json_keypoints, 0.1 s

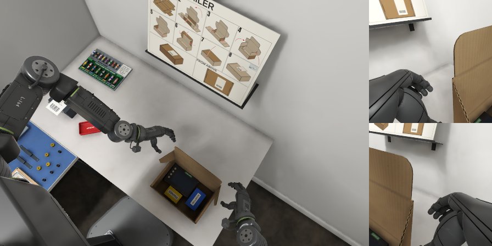R 494 -205 191, -9 54 -84, 95 30 9, 58, tips 13 4 104, 18 74 105, 3 75 105, -11 75 102, -23 76 91. L 460 87 192, 4 -55 -84, -99 6 -9, 58, tips 13 -4 104, 17 -74 106, 3 -75 105, -10 -75 102, -23 -73 92. Base. Camera 321 -158 1112, 26 27 -93, 72 -70 0
{"right": {"points": [504.7, -269.6, 292.0, 456.5, -217.0, 187.9, 530.8, -193.8, 194.6], "thumb": [12.5, 3.7, 104.3], "index": [18.0, 74.0, 105.1], "middle": [2.8, 74.9, 105.4], "ring": [-10.7, 74.7, 102.0], "little": [-23.3, 76.4, 91.2]}, "left": {"points": [454.3, 152.7, 292.1, 420.9, 89.5, 188.2, 498.1, 84.7, 195.3], "thumb": [12.9, -4.2, 104.4], "index": [17.3, -74.2, 105.5], "middle": [2.8, -74.8, 105.0], "ring": [-10.2, -75.0, 102.3], "little": [-22.6, -73.4, 92.1]}, "base": [0.0, 0.0, 0.000]}

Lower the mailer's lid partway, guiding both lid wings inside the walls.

{"right": {"points": [490.4, -248.6, 291.2, 441.2, -198.8, 186.2, 514.9, -173.2, 193.0], "thumb": [12.6, 3.7, 104.3], "index": [18.0, 74.2, 105.1], "middle": [2.9, 75.1, 105.4], "ring": [-10.7, 74.9, 102.0], "little": [-23.2, 76.6, 91.5]}, "left": {"points": [438.8, 127.7, 290.7, 405.8, 65.4, 186.1, 482.9, 60.9, 193.2], "thumb": [13.0, -4.3, 104.5], "index": [17.3, -74.4, 105.5], "middle": [2.8, -74.0, 105.4], "ring": [-10.2, -74.6, 102.2], "little": [-23.1, -76.1, 91.3]}}
